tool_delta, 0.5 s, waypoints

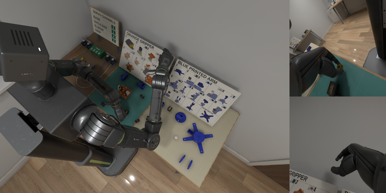R 73 658 580, -6 54 84, 48 -73 49, 11, tips 13 23 104, 13 56 105, 6 36 62, -9 33 56, -18 34 49. L -205 1021 323, 0 100 0, -42 0 91, 4, tips 12 -27 105, 13 -52 106, 6 -37 55, -8 -34 49, -18 -34 44. Base. Camera 1049, -3 90 43, 100 4 0

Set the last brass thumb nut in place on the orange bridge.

R500500500500500500499t500500500i500499500m499500500r500501499l500500500 L471538415501473502496t501490497i501510497m500500500r500500500l500500500 B500500500
